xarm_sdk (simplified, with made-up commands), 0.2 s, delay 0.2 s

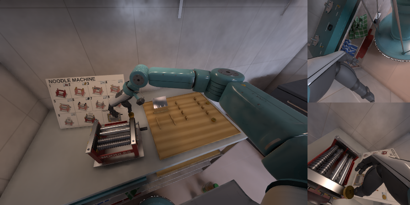R 505 26 975, 1 0 -100, 26 97 0, 44, tips -2 14 122, 24 73 126, 6 73 125. L 25 337 610, -38 27 -89, -88 21 44, 96, tips 15 12 123, 21 -106 124, 4 -106 125. Base. Head -17 43. Camera 151 -24 1358, 69 -22 -69, -30 -95 0
right.set_servo_cartesian([504.6, 26.4, 975.3, 179.7, 0.6, 165.0])
right.set_gripper_position(389)
right.move_thumb(-1.7, 14.5, 122.4)
right.move_index(24.0, 73.3, 125.9)
right.move_middle(6.1, 73.4, 125.4)
left.set_servo_cartesian([25.0, 336.7, 609.7, 153.9, 9.0, -107.7])
left.set_gripper_position(850)
left.move_thumb(15.2, 12.0, 123.1)
left.move_index(21.2, -105.7, 124.2)
left.move_middle(4.1, -106.2, 125.3)
base.move(0.0, 0.0, 0.0)
head.move(-17.3, 43.5)

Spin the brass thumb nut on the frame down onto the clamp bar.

right.set_servo_cartesian([510.6, 4.5, 970.7, 179.7, 0.0, 175.5])
right.set_gripper_position(439)
right.move_thumb(27.7, 9.5, 124.8)
right.move_middle(6.1, 74.0, 125.3)
left.set_servo_cartesian([25.2, 336.4, 609.9, 153.9, 9.0, -107.7])
left.move_thumb(15.1, 12.0, 123.1)
